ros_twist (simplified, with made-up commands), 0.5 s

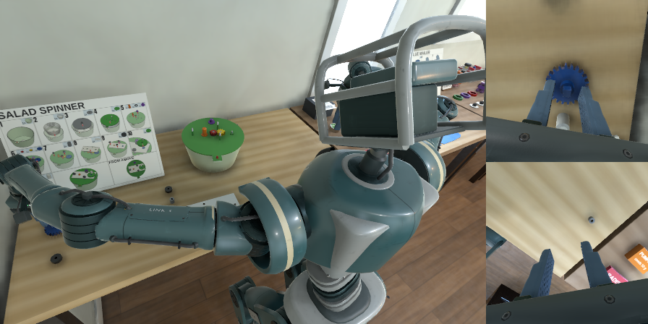R 360 -294 203, 0 0 -100, 83 -56 0, 37. L 427 672 32, -1 0 -100, 32 95 0, 32. Base. Camera -164 407 695, 63 -38 -68, -44 -89 9

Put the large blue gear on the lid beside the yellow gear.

right_twist: {linear: {x: 0.000, y: 0.000, z: 0.000}, angular: {x: 0.00, y: 0.00, z: 0.00}}
right_gripper: {position: 0.037}
left_twist: {linear: {x: 0.000, y: 0.000, z: 0.000}, angular: {x: 0.00, y: 0.00, z: 0.00}}
left_gripper: {position: 0.000}
cmd_vel: {linear: {x: 0.000, y: 0.000}, angular: {z: 0.000}}
